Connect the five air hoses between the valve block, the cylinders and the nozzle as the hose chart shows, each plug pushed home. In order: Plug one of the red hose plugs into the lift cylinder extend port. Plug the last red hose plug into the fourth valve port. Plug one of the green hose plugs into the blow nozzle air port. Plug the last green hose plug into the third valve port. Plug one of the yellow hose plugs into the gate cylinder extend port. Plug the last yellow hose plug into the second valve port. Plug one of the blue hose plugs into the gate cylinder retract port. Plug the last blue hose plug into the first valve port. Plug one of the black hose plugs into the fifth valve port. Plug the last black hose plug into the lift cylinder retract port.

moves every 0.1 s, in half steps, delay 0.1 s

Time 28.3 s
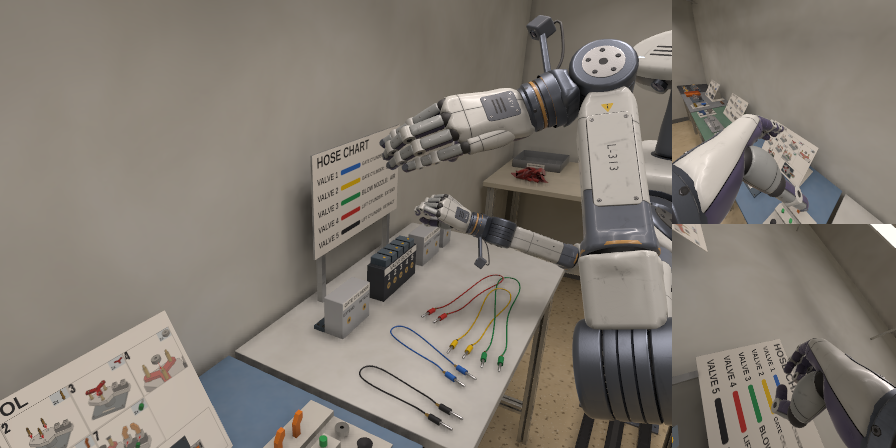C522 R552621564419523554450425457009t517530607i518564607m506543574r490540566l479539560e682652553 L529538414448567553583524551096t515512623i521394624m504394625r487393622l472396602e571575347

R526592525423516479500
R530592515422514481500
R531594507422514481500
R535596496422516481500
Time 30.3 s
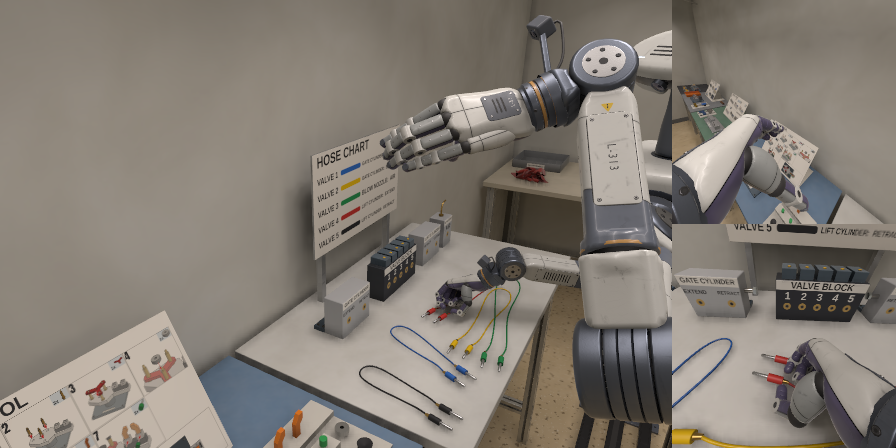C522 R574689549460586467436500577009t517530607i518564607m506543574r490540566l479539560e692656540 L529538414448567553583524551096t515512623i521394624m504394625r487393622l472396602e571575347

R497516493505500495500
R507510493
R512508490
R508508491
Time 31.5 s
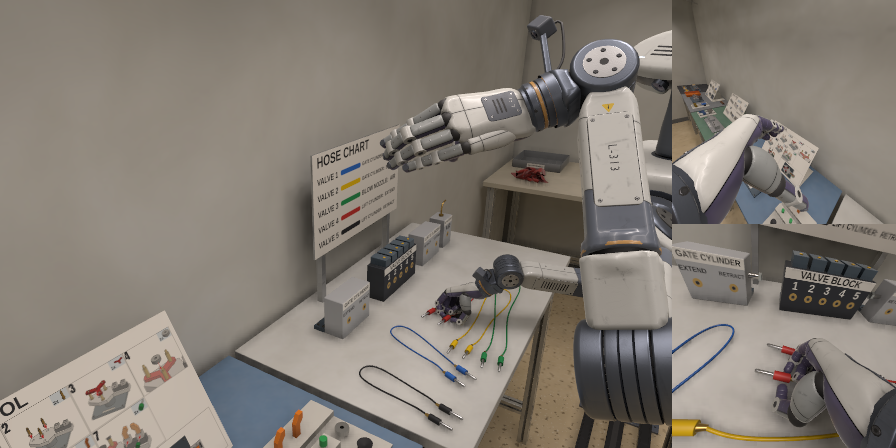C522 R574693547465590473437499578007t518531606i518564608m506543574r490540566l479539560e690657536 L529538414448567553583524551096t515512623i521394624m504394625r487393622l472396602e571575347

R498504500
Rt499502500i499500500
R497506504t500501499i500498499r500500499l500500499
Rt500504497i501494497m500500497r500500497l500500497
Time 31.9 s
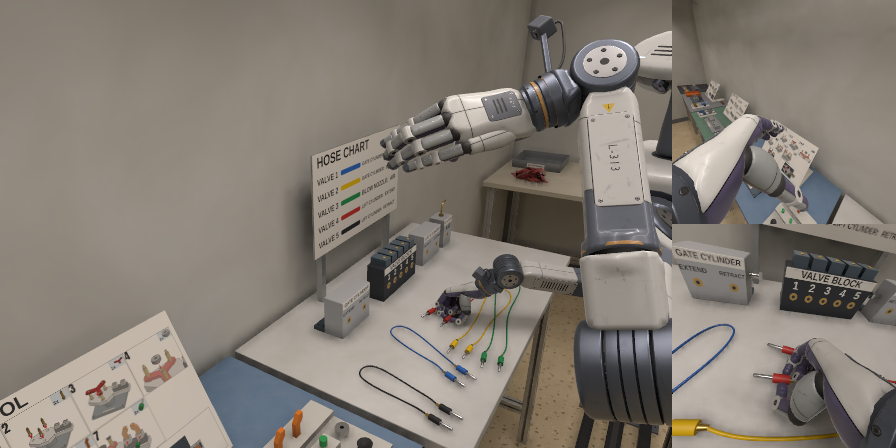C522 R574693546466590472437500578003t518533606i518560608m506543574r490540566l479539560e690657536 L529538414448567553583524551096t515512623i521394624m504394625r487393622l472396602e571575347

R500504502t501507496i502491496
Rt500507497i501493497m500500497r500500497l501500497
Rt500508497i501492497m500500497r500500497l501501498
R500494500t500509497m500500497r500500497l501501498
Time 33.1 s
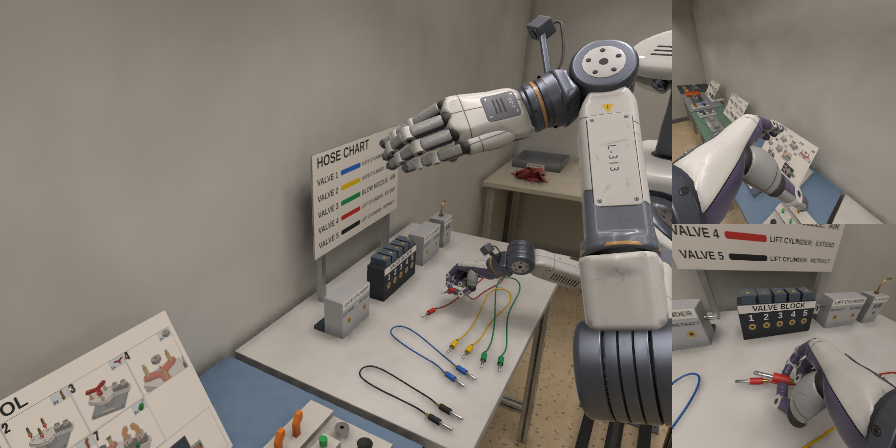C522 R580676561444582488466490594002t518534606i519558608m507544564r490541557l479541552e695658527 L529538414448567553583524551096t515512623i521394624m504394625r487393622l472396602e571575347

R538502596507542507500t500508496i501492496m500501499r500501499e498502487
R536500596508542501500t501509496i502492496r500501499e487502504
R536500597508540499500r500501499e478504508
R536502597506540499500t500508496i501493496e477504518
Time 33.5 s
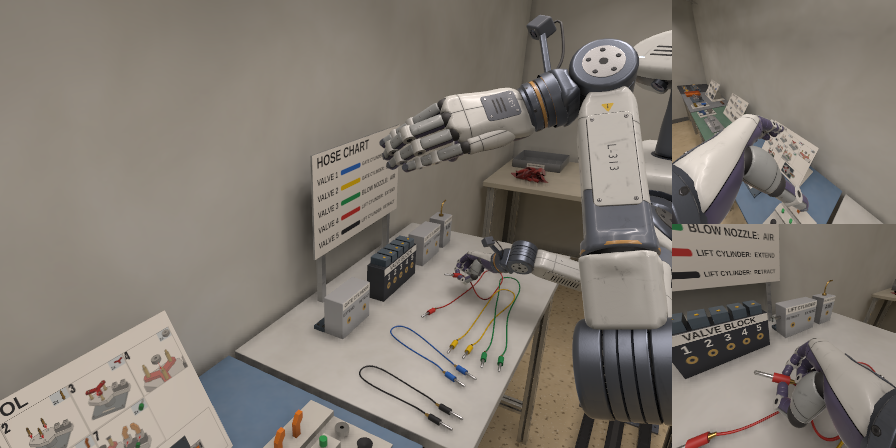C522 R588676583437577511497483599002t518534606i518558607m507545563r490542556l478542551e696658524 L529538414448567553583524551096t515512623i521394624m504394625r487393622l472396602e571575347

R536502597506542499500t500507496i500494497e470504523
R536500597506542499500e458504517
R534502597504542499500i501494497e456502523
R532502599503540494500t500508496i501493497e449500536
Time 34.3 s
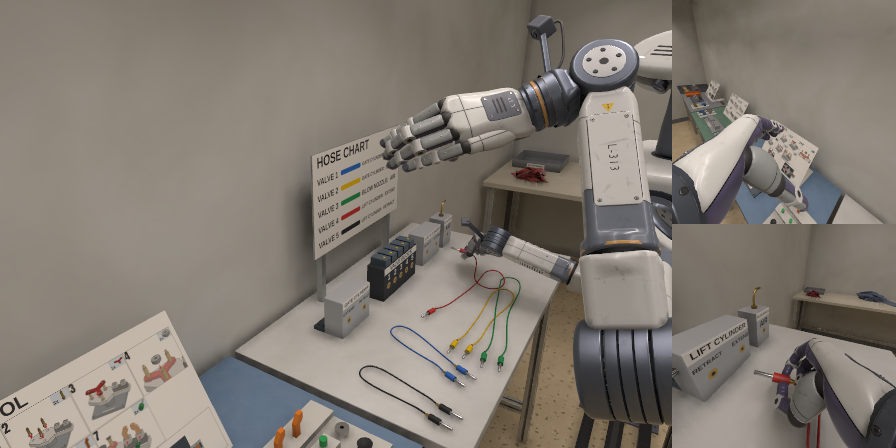C522 R603677627461581545551478583002t518534606i519558608m507545563r490543556l478542551e676658537 L529538414448567553583524551096t515512623i521394624m504394625r487393622l472396602e571575347

R481524574495532491500e415468558
R465528549499522494500e427468544
R466524531
R475516516
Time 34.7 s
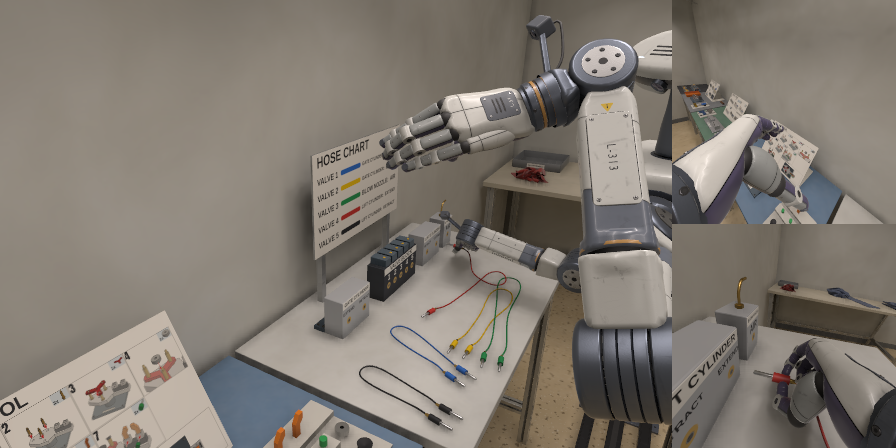C522 R601682644477585548567478570002t518534606i520558608m507545563r490543556l478542551e659652549 L529538414448567553583524551096t515512623i521394624m504394625r487393622l472396602e571575347

R489508506500500500500t500508496i500493497
Rt500505497i500496498
Rt500504498i500497499
hold
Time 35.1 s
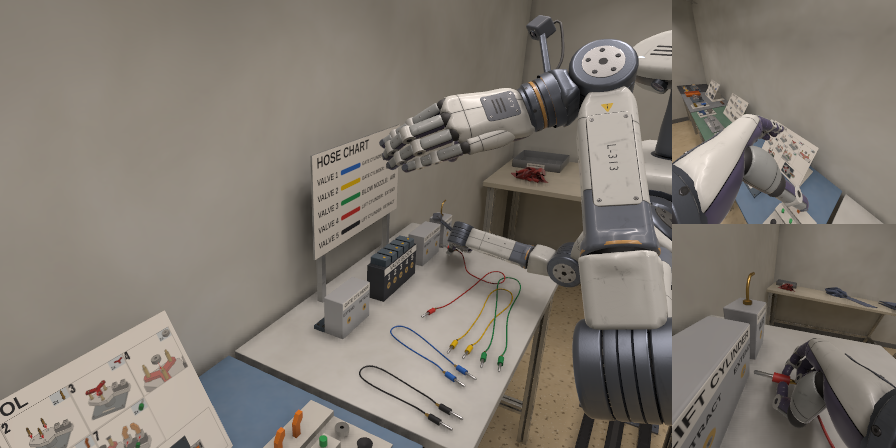C522 R598684646478585548568478570002t518534606i519558608m507545563r490543556l478542551e655650551 L529538414448567553583524551096t515512623i521394624m504394625r487393622l472396602e571575347

R498498500498498498500m500500501
R491494503495496491500
R486492508494494489500
R486494510495496493500
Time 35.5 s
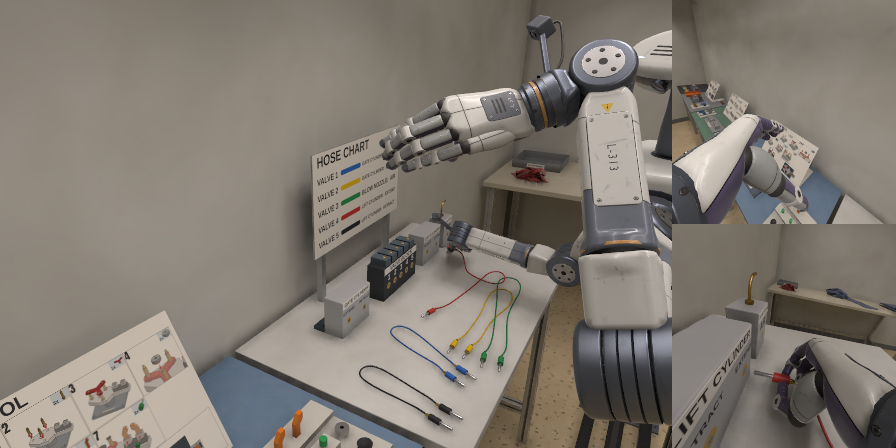C522 R597684646480586547567477571003t518534606i519558608m506545563r490543556l478542551e654650551 L529538414448567553583524551096t515512623i521394624m504394625r487393622l472396602e571575347

R486498510
R488500508
R489500506
R491500505
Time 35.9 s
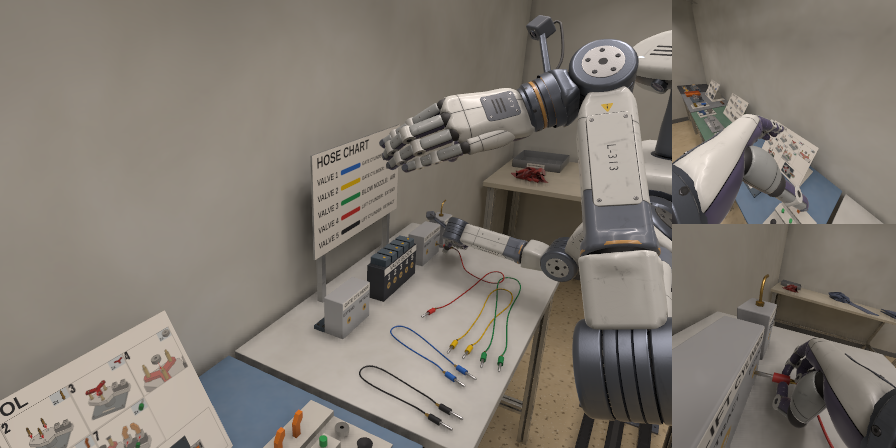C522 R594683648482588544565477573003t518534606i519558608m506545564r490543556l478542551e651647554 L529538414448567553583524551096t515512623i521394624m504394625r487393622l472396602e571575347

R491500505
hold
hold
hold
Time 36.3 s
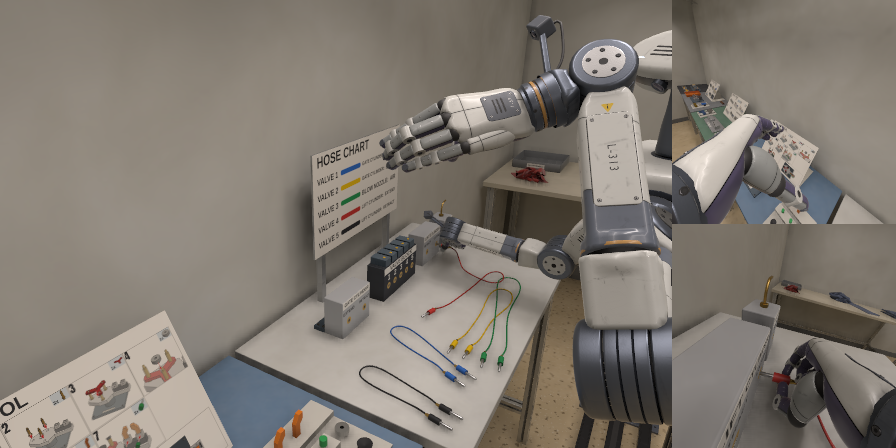C522 R593683649482588545565477573003t518534606i519558608m506545564r490543556l478542551e649646554 L529538414448567553583524551096t515512623i521394624m504394625r487393622l472396602e571575347

R500500502i500495497m500499500r500500501
R497500504t500508496i501492495l500499501
R493500505t501510495i502490495
R489500504t501511495r500501500l501500500
R485500506t502512494i502489495m500501499r500501499l500501499
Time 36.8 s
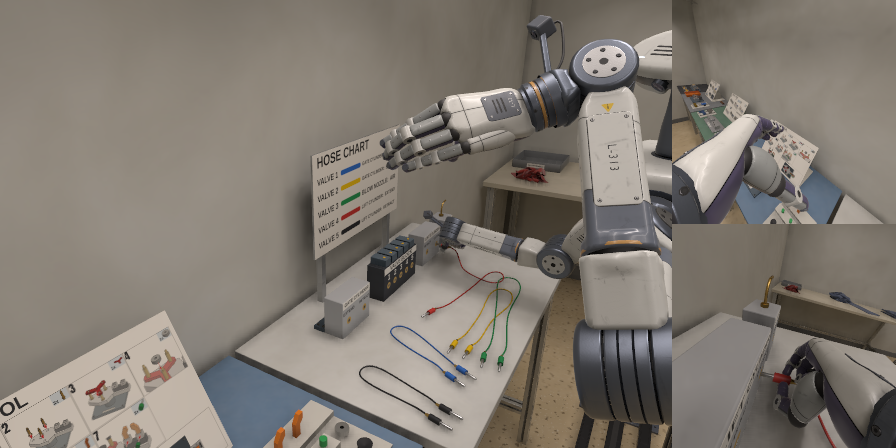C522 R593683649482588544565477573002t517534606i518558607m507544564r490542557l478541552e648646555 L529538414448567553583524551096t515512623i521394624m504394625r487393622l472396602e571575347

R480498509t502514493i502487493
R476498510500498500500t503516491i503485491
R476500508t504518490i502483490
R472498507t505519488i500481487
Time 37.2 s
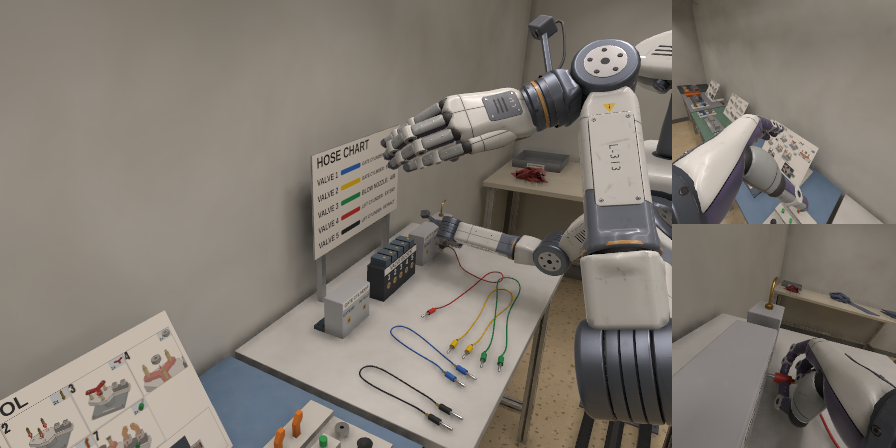C522 R591683650482588545565476572001t516535605i523558608m506545563r490543556l478542551e646644556 L529538414448567553583524551096t515512623i521394624m504394625r487393622l472396602e571575347

R470498511t507521487i503480486
R465500514
R463500516t507520488
R472500511
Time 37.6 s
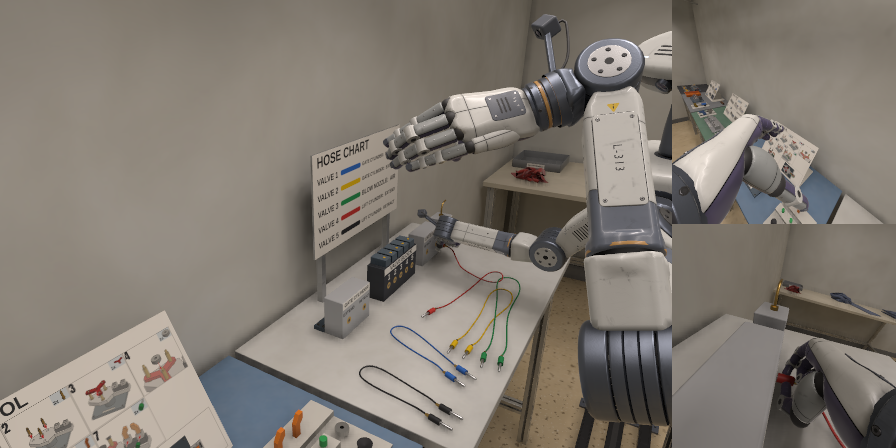C522 R588683652482588545565477572000t514536605i518558607m506545563r490543556l478542551e642641558 L530538413448567553583524551096t515512623i521394624m504394625r487393622l472396602e571575347

hold
hold
hold
R492500501
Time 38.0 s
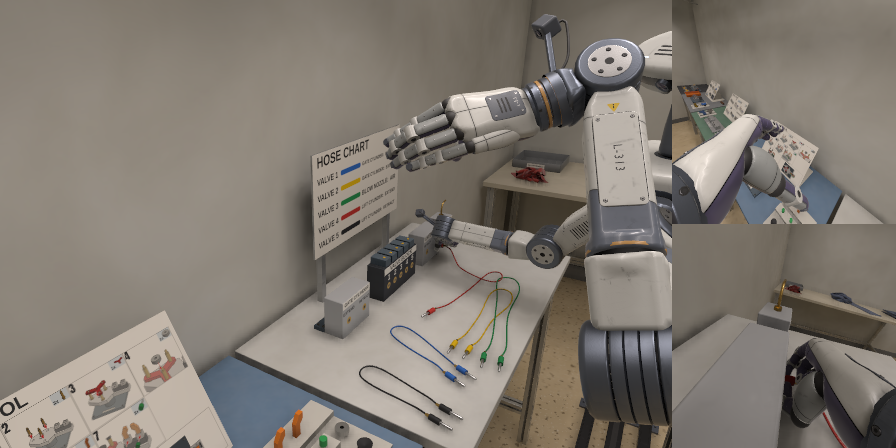C522 R587683652482588544565477572000t513537605i518558607m506545563r490543556l478542551e641640558 L530538413448567553583524551096t515512623i521394624m504394625r487393622l472396602e571575347

R507500497
R507500495
hold
R503500496t505518489i504481488
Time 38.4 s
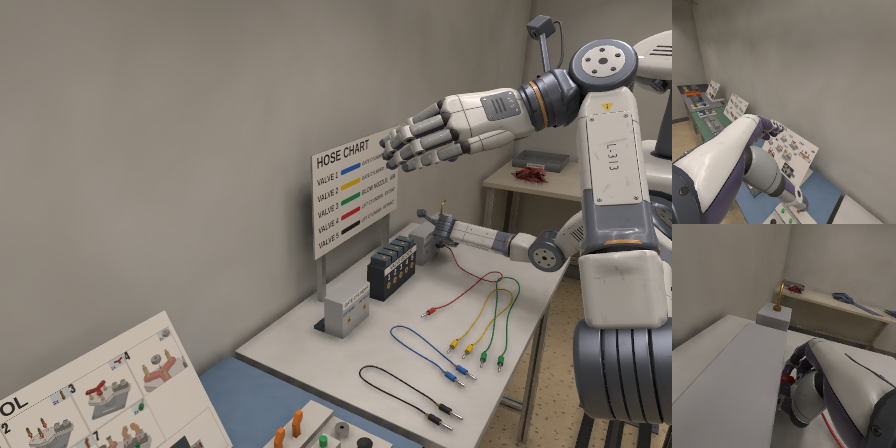C522 R587683652481588545564477573000t515536605i519558607m506545563r490543556l478542551e643642557 L529538414448567553583524551096t515512623i521394624m504394625r487393622l472396602e571575347

Rt505520487i504480486
R500498500
hold
hold
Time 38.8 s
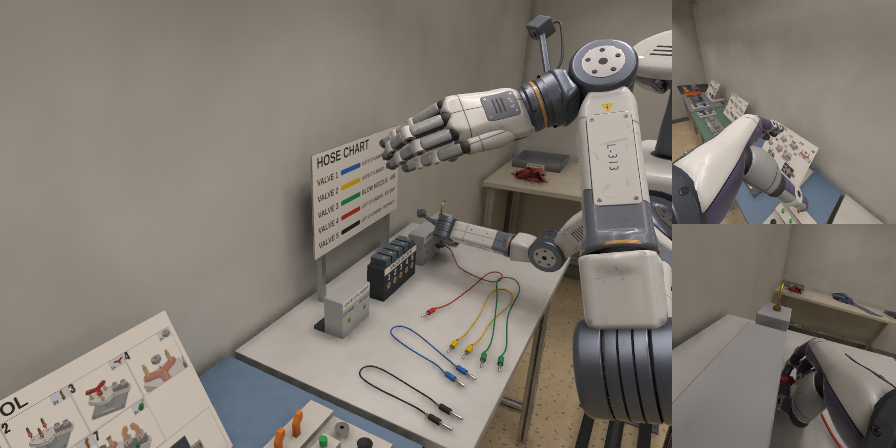C522 R588683652482588544564477573001t515536605i519558608m506545563r490543556l478542551e643642557 L529538414448567553583524551096t515512623i521394624m504394625r487393622l472396602e571575347

hold
Rt504518489i503482489 L500500500
R502500500t502508496i501492496
R502502500t500499500i500501500
Rt500497501i499503500
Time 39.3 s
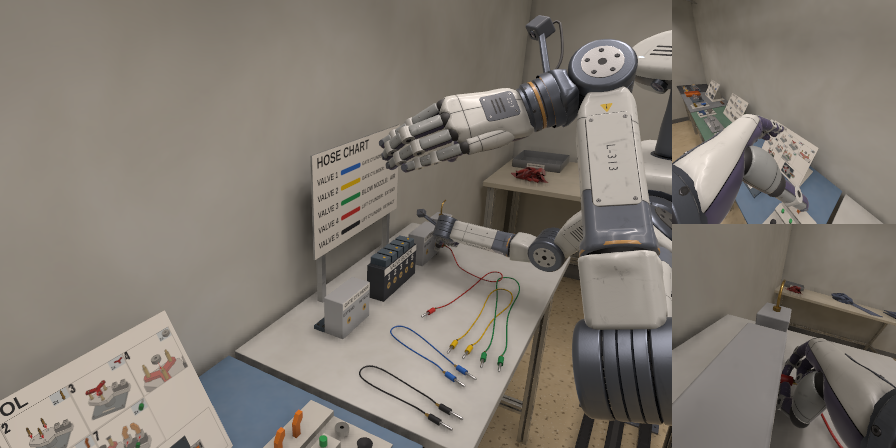C522 R588683652482588544564476573001t514535606i519558608m506545563r490543556l478542551e643642557 L529538414448567553583524551096t515512623i521394624m504394625r487393622l472396602e571575347

Rt500495501i500504500
Rt501494501i499505499m500499504r500498503l501498502
Rt502496500i499504500m500498507r500499503l500499503
Rt503499500m500498507r500498507l501498505
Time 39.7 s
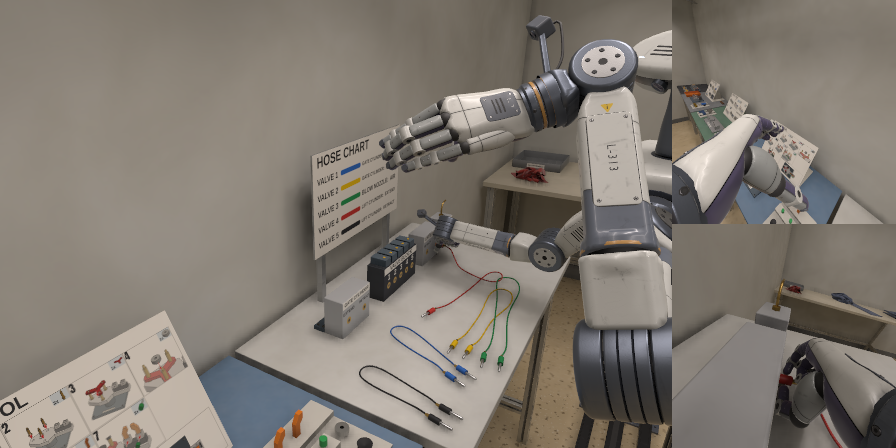C522 R588683652482588544564477573009t515529607i518563607m506545565r490542558l478541552e643642557 L529538414448567553583524551096t515512623i521394624m504394625r487393622l472396602e571575347

Rm500500506
Rm500500505r500500504l500500502
R500496500r500500502l500500502
R503480496r500500502
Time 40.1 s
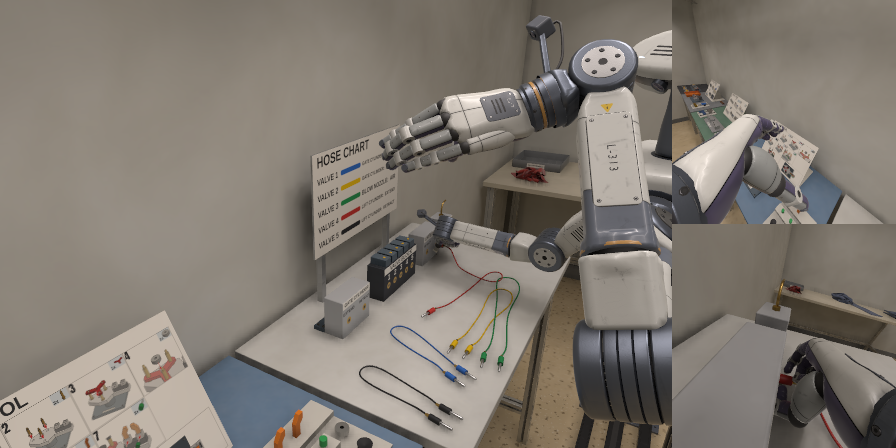C522 R588683652482588544564476573009t517529607i517565608m507543573r490541564l478540556e643642557 L529538414448567553583524551096t515512623i521394624m504394625r487393622l472396602e571575347

R509458493i500499500
R522438488501490504500l500500502
R534424479505478509500r500499501
R544440457510468514500
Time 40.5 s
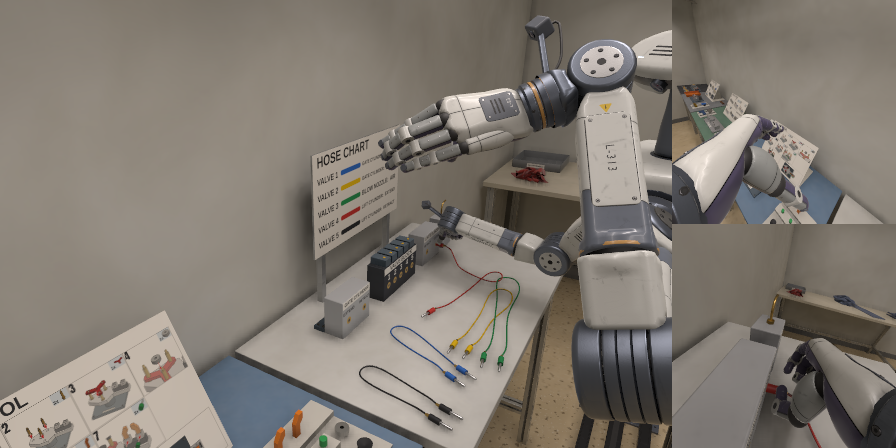C522 R591673650478587544561477576009t517529607i518564608m507543574r490541565l478540559e647645556 L528538414448567553583524551096t515512623i521394624m504394625r487393622l472396602e571575347

R544468432515462519500l501499501
R523494411515460521500e626544440
R497504402512460522500e605528443
R475510398503458517500e583516455
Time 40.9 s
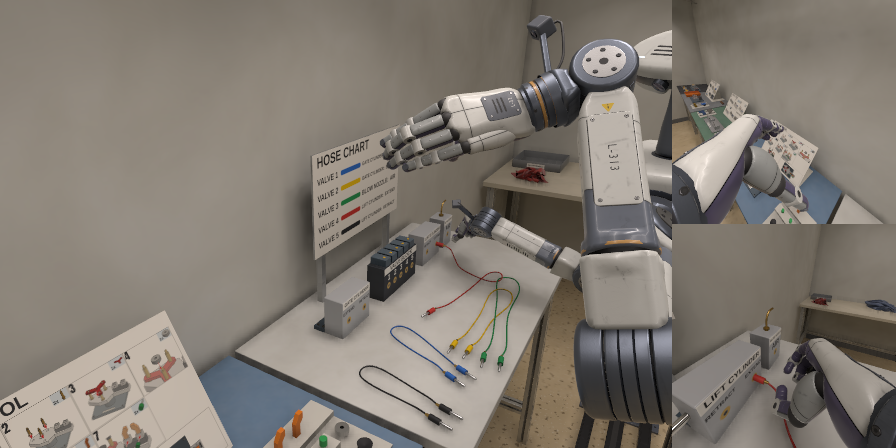C522 R596666635455578543542476588009t517530607i518564608m507543574r490540566l479539560e671655546 L529538414448567553583524551096t515512623i521394624m504394625r487393622l472396602e571575347

R466512401494458509500e563506474
R464512404491458505500e555500489
R465510407491458503500e549494500
R463510406489456502500
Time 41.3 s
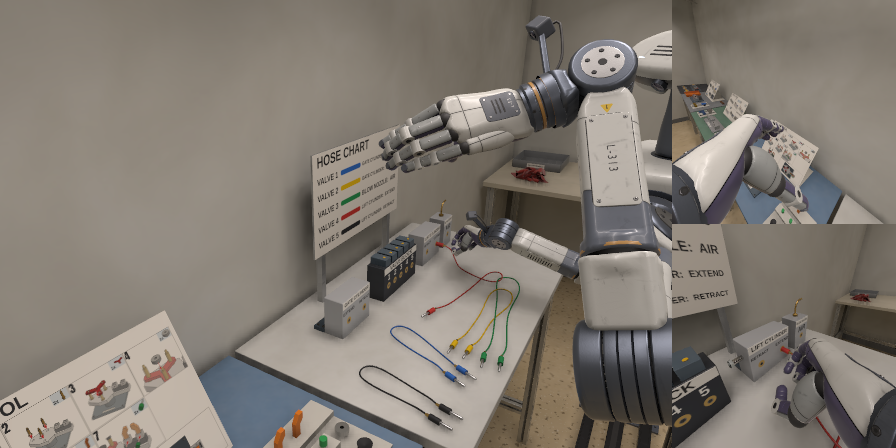C522 R589668613439576524515481597009t517530607i518564608m507543574r490540566l479539560e685657540 L529538414448567553583524551096t515512623i521394624m504394625r487393622l472396602e571575347

R463510406490456500500
R461512408490456500500
R459512406490456498500e523484530
R461512408490458496500e514482539
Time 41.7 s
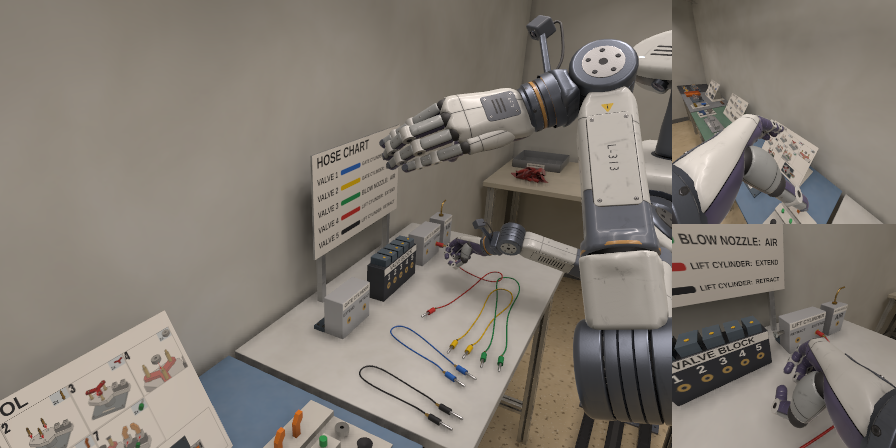C522 R581670592435576498483488598009t517530607i518564608m507543574r490540566l479539560e693655541 L529538414448567553583524551096t515512623i521394624m504394625r487393622l472396602e571575347

R461514410491456494500
R461518410489456494500
R460522412491456494500
R467534429492460497500
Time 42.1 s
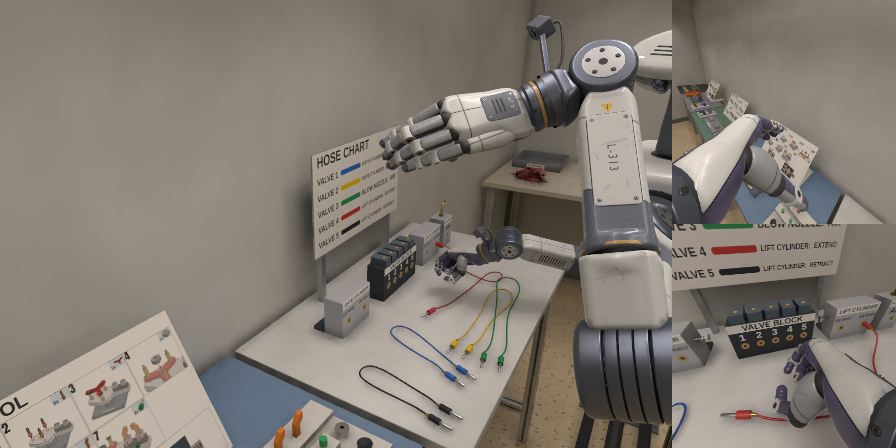C522 R573674571443578474453495588009t517530607i518564608m507543574r490540566l479539560e694652549 L529538414448567553583524551096t515512623i521394624m504394625r487393622l472396602e571575347

R477546456492468499500
R489548480494478499500
R496540497496486499500
R499526504
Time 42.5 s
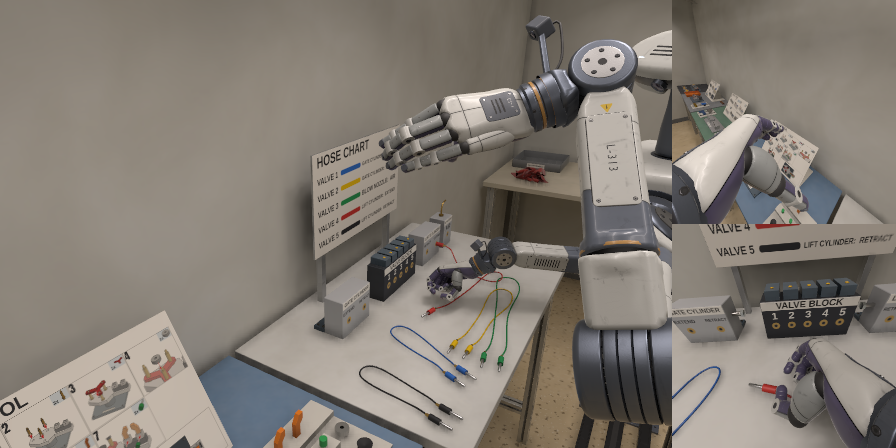C522 R569683561451577459436500577009t517530607i518564608m507543574r490540566l479539560e692649555 L529538414448567553583524551096t515512623i521394624m504394625r487393622l472396602e571575347

R500510502500498500500
hold
hold
R490510490508500489500
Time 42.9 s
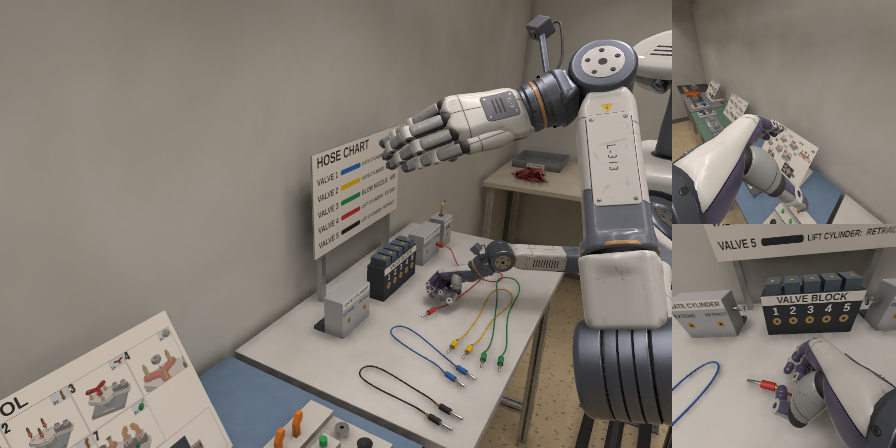C522 R569685561452577458434500575009t517530607i518564608m507543574r490540566l479539560e691648557 L529538414448567553583524551096t515512623i521394624m504394625r487393622l472396602e571575347

R481518481518502479500
R478524476522504475500
R481526481520506477500
R490524490513504484500
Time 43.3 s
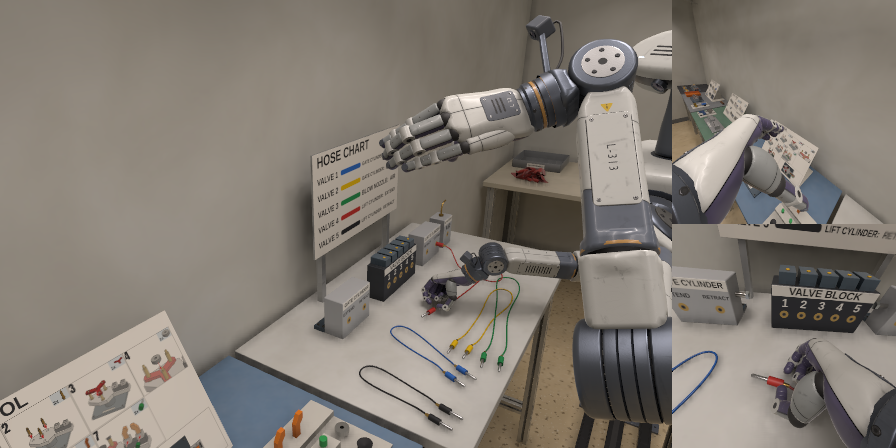C522 R566689558462587468435500576009t517530607i518564608m507543574r490540566l479539560e685652552 L529538414448567553583524551096t515512623i521394624m504394625r487393622l472396602e571575347

R497520495t500505500i501495500
R502514502
R502508502i500495500
Rt500502500i500495500
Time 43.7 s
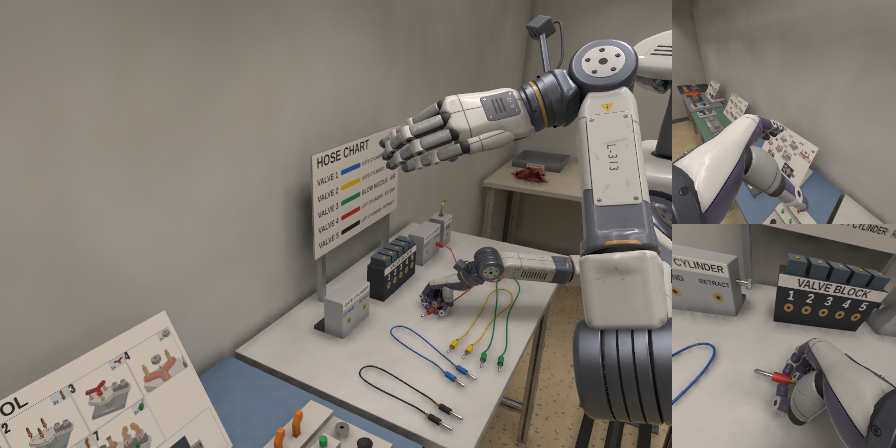C522 R565693557466590472436500577003t518533606i518560608m507543574r490540566l479539560e680653550 L529538414448567553583524551096t515512623i521394624m504394625r487393622l472396602e571575347

R500506500t500500499i501497499l500500499
Rt500504497i501494497m500500497r500500497l500500498
Rt500507495i501492495l501500497
Ri501493496m500500497r500500497
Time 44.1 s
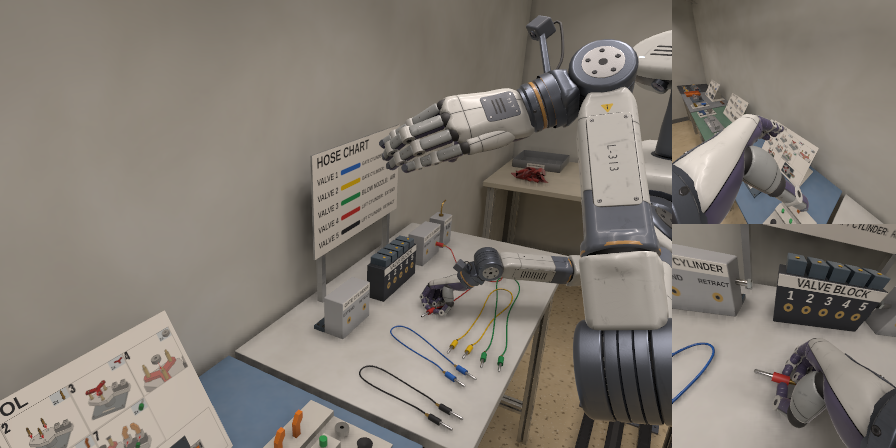C522 R565693558466590472436500577002t518533605i519558607m507543572r490540565l479539559e680653550 L529538414448567553583524551096t515512623i521394624m504394625r487393622l472396602e571575347

Rt500509497i501492497m500500497r500500497l501501497
R502500498m500500497r500500497
R502482498500502500500m500500497r500500497l500500498
R500460500500508502500t501508496i502491496m500500497r500500497l500500498e502498502
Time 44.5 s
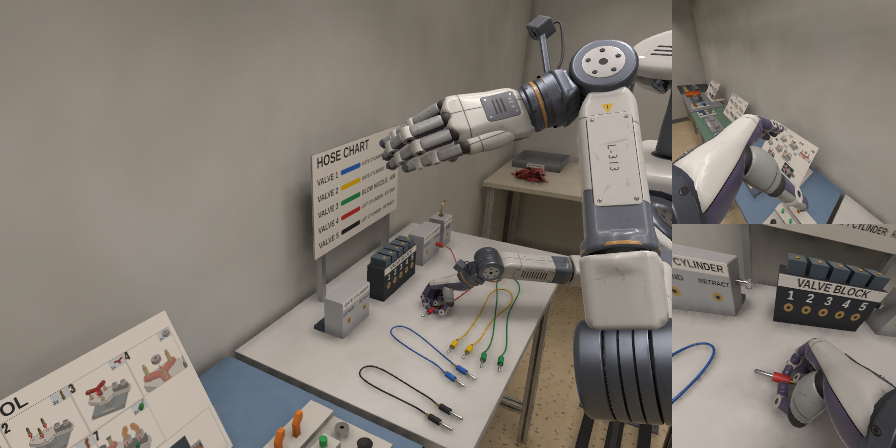C522 R565692557467590472436500577001t517534606i518558608m507543568r490540561l479540555e680653550 L529538414448567553583524551096t515512623i521394624m504394625r487393622l472396602e571575347

R502446500500524512500t501505498i501494497m500500497l500500498
R508446503500540522500t501503499i501496498m500500497r500501498l500501498
R514456513503546531500t500503498l500501498
R516464527504548533500t500505497i501495497m500501498r499501499
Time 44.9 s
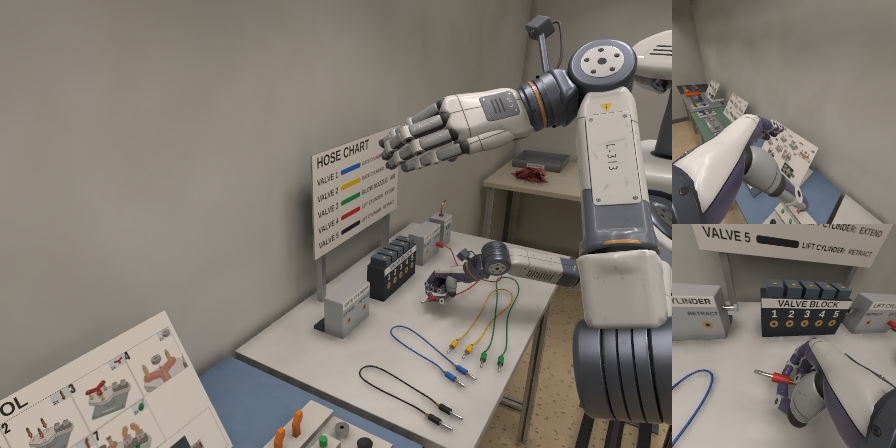C522 R565681558451585481454494589002t518534606i518558608m507543565r491540558l479540553e682656544 L529538414448567553583524551096t515512623i521394624m504394625r487393622l472396602e571575347

R521476544508552524500t500506497i501494497r499501499l500501499e504518432
R522484559509558510500i501493496m500501499e482508473
R521492567510562502500t501507497i501492496r500501499l500501499e464504496
R519498568511562498500t501508496i502491495r500501499e453500512
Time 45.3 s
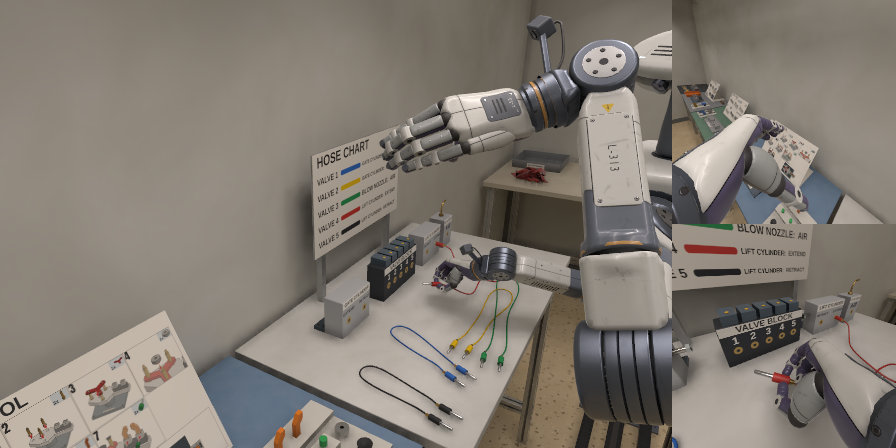C522 R570676570438578508493484599002t517534606i518558608m507545563r490541557l478541551e683659531 L529538414448567553583524551096t515512623i521394624m504394625r487393622l472396602e571575347

R513504565507560495500e440494532
R507506566504558490500t501509496r500502499e424486550
R495510564497554481500e406478553
R484514560492552474500e387474533
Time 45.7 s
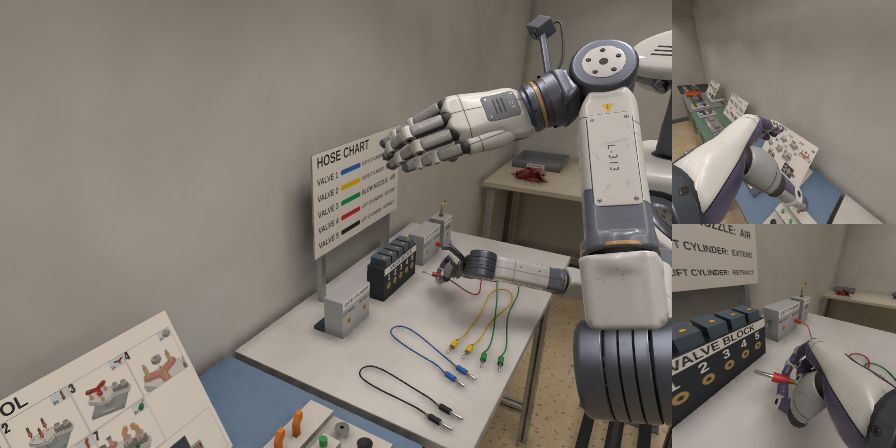C522 R573677585452580536534479592002t518534606i519557608m507545563r490543556l478542551e672658537 L529538414448567553583524551096t515512623i521394624m504394625r487393622l472396602e571575347

R470520546491544480500e387474507
R464524530496534489500
R468520519499518494500
R475514514
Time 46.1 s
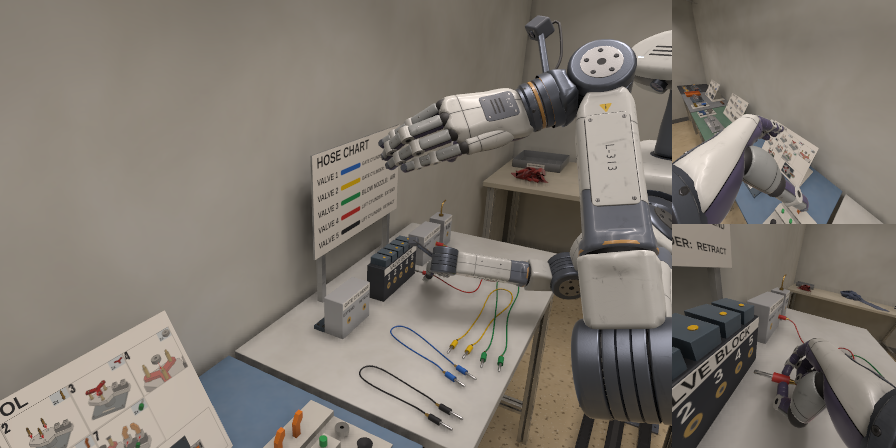C522 R567682594474586543557478579002t518534606i519557608m507545563r490543556l478542551e649653540 L528538414448567553583524551096t515512623i521394624m504394625r487393622l472396602e571575347

R486510508t501508496i501492496
Rt501505498i500495498
R500500500500500500500t501504498
hold
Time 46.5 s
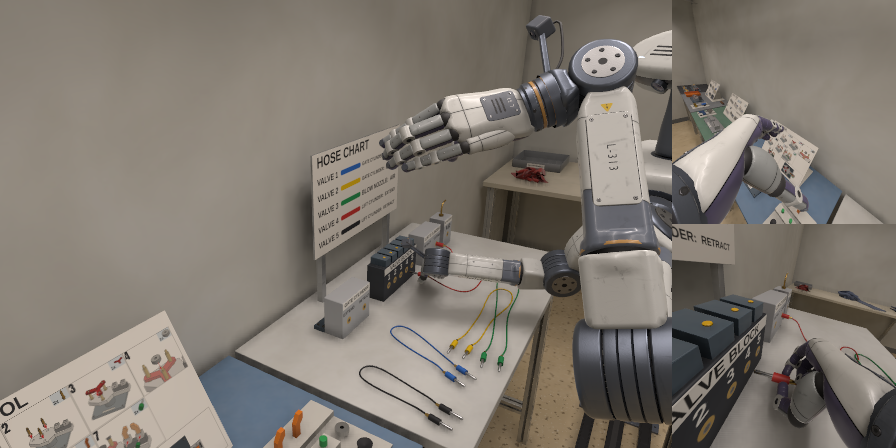C522 R565684596474586543557478579002t518534606i518558608m507545563r490543556l478542551e644651540 L529538414448567553583524551096t515512623i521394624m504394625r487393622l472396602e571575347

R500500500r500500501l500500501
R500500502500502500500
R497498506498508498500
R493496507496510497500
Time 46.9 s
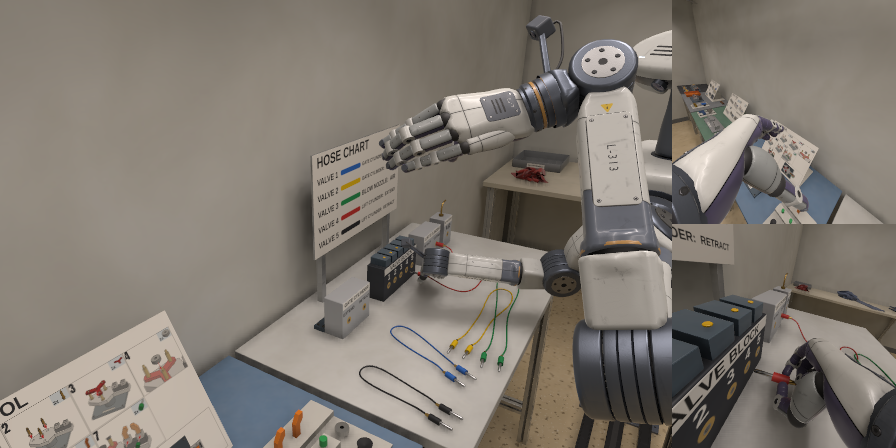C522 R565683596475587544558477578002t518534606i518558608m507545563r490543557l478542551e644651540 L529538414448567553583524551096t515512623i521394624m504394625r487393622l472396602e571575347

R491498505498506498500
R491500505
R491500507
R490500509
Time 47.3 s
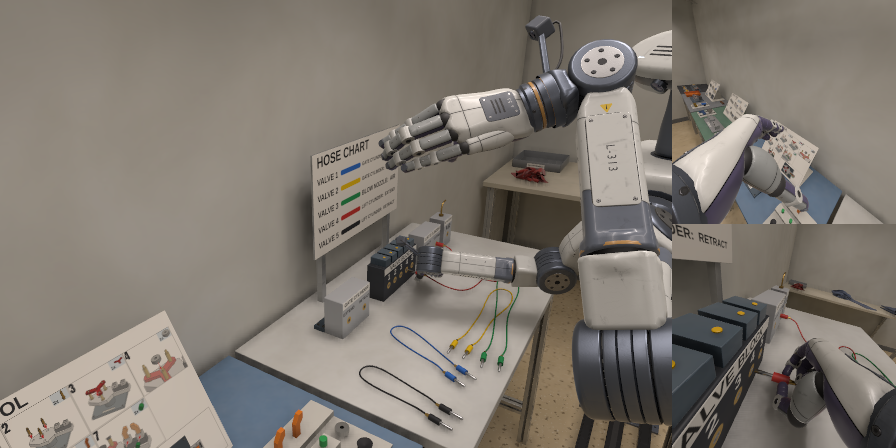C522 R563683597478587544561477576002t518534606i518558608m507545563r490543557l478542552e640649540 L528538414448567553583524551096t515512623i521394624m504394625r487393622l472396602e571575347

R491500507
R491500505
hold
hold
